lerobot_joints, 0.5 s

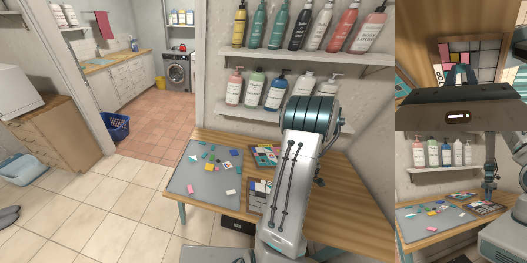R joints 13 35 -27 121 32 31 38, 407 -251 60, 1 1 -100, -98 21 -1, 22. Torso joints 485. Base. Camera 9 154 748, 78 4 -62, 5 -100 0
{"j1.pos": 13.4, "j2.pos": 35.2, "j3.pos": -27.4, "j4.pos": 120.7, "j5.pos": 32.0, "j6.pos": 31.2, "j7.pos": 37.5, "grip.pos": 20, "t1.pos": 484.6, "forward.pos": 0.0, "left.pos": 0.0, "turn_left.pos": 0.0}

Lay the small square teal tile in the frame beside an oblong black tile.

{"j1.pos": 22.1, "j2.pos": 35.6, "j3.pos": -25.6, "j4.pos": 123.3, "j5.pos": 33.5, "j6.pos": 27.4, "j7.pos": 29.3, "grip.pos": 17, "t1.pos": 484.6, "forward.pos": -0.1, "left.pos": 0.0, "turn_left.pos": 0.0}
